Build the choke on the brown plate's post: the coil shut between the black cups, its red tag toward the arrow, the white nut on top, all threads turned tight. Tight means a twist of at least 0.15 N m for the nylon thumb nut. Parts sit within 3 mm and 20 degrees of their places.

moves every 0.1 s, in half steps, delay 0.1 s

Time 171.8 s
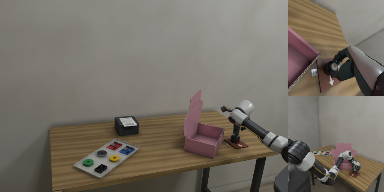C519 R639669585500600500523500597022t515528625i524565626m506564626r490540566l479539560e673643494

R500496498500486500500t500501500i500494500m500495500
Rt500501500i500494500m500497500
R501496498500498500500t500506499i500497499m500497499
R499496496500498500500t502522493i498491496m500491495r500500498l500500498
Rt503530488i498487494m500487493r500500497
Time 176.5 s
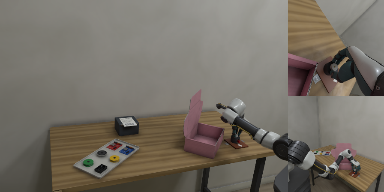C519 R639669585500600500556500583024t515526624i524564626m506566625r490540566l479539560e666640496

Rt500498500i500494500m500495500
R500496498500494500500i500494499m500494499
Ri499499500m500494500
R501498496500498502500t500505499i499496499m500498499
R499498496500498502500t501520495i498490496m500492496r500500498l500500498
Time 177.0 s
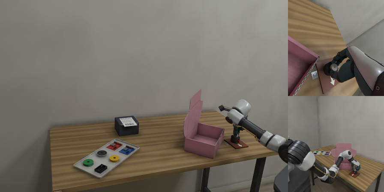C519 R639669585501600500543500590020t515525624i524560626m506561626r490540566l479539560e668641495

R499498496500498500500t503532489i497483493m499486492r500500497
R499496496500498500500t504534486i496481492m499484492l501500497
R499496496500504500500t503526491i497485494m499488494r500500497l501501497
R499496496500514500500r500500497
R499496496500528500500t503524491l501501498
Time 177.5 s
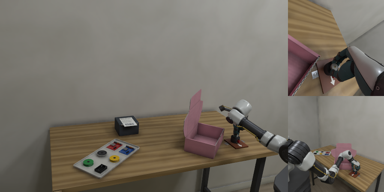C519 R639669585500600500544500590015t515529624i524559625m505560625r490540562l479540556e667641495

R500496498500538500500t504526490r500500497l500500498
R500496498500544500500t505529488i496483493m500485493l500500498
R500496498500544500500t507532486i496482492m500483491r500501497l500500498
R501496498500544500500t509534485i496482492m499482491l500501498
R501496498500544500500t511534485r500501498l500501498
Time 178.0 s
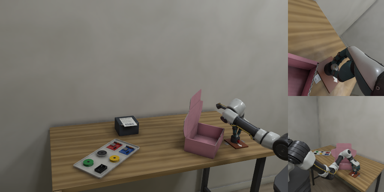C519 R639669586500600500570500571015t509530623i524558625m507562625r490540558l478540553e660636499

R501496498500544498500t513534485m499481490r500501498
R503496497500544498500
R503496495500544500500t515533485r500501499l500501499
R503496495500544500500
R501496496500546500500
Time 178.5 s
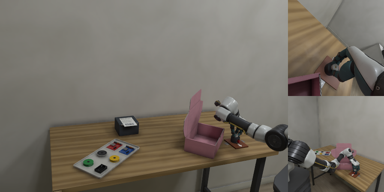C519 R639669586500600500591500542014t509530623i523557625m507562625r490542556l478542551e653627504

R501496496500544500500t516534484r499501500
R501496496500538500500
R501496496500530500500
R501494496500520500500t518535484m497480490
hold
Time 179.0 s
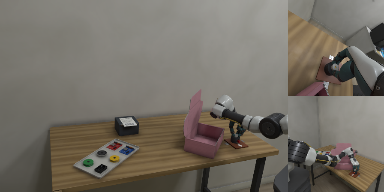C519 R639669586501600500599499512014t508530623i523557625m508562625r489543556l478542551e648617509

hold
Rt516530487i498485493m501484492
R501496496500498500500t507513497i499493498m502493498
R501496496500496500500t499500500i500501500m501501500
Rt499498500i499503500m499503500
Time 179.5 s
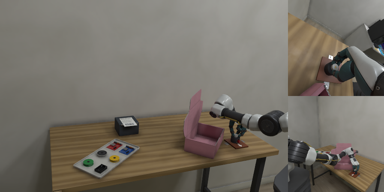C519 R639669586501600500599499511015t510530623i524557625m505562625r489543556l478542551e648617509

R499496496500498500500t499496500i500505500m499505500
R499496496500494500500t503494500i500510500m500507500r500500503l501499503
R501496496500480502500t505495501i500511500m501505500r500499504l500499503
R501496496500464502500t505498501i499507500m502502500r500498507l501498506
R501496496500440500500t504501501i500502500l500499503
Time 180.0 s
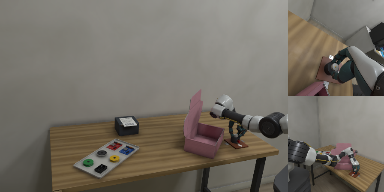C519 R639669586500600500598500521031t512523624i524569625m505569625r490542559l478541553e650623506

R499496496500422500500t503505500i500497500m501497500r500499506l501498505
R501496496500420500500t502507500i500496500m501495500
R501496496502434500500i500496500m500495500
R501496498502456500500t500504500i500496500m500495500
R501496498t500499500i500496500m500495500
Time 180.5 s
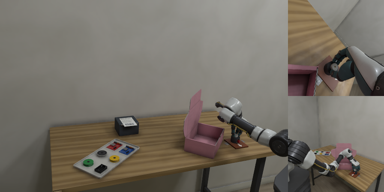C519 R639669585500600500571500571022t516528625i524566625m506564625r490540566l479539559e661637498

R500496498500494500500i500496501m500494500
R500496498500498500500i500496500m500500499
R499496496500496500500i500495500
Ri500494500
R499496496500498500500t500505499i500498499m500497499
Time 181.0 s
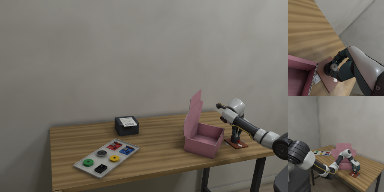C519 R639669585500600500566500575020t516527625i524561626m506563625r490540566l479539559e662637497

R499498496500498500500t501518495i498492497m500491497r500500498l500501499
R499498496500504500500t502530489i497486494m499486494r500500497l501500497
R499496496500512500500i497485494l501501497
R500496498500524500500t502525491i498486495m499488495r500500497
R500496498500532500500r500500497l501501498
